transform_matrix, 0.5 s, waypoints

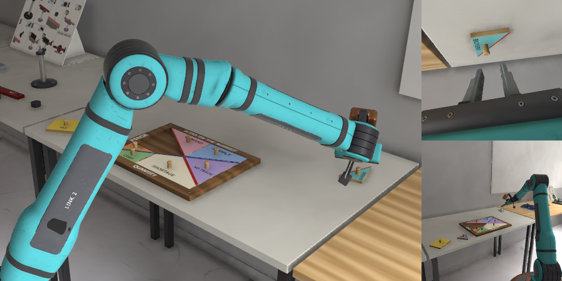R 961 -139 72, 63 52 -57, -64 77 0, 30. Base. Camera -124 -1105 776, 48 76 -43, 85 -53 1
matrix: -0.443 -0.639 0.629 0.961 -0.365 0.769 0.525 -0.139 -0.819 0.002 -0.574 0.072; gripper: 0.030
base: 0.000 0.000 0.000

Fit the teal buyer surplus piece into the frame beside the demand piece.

matrix: -0.440 -0.646 0.623 0.975 -0.369 0.763 0.531 -0.133 -0.819 0.004 -0.574 0.045
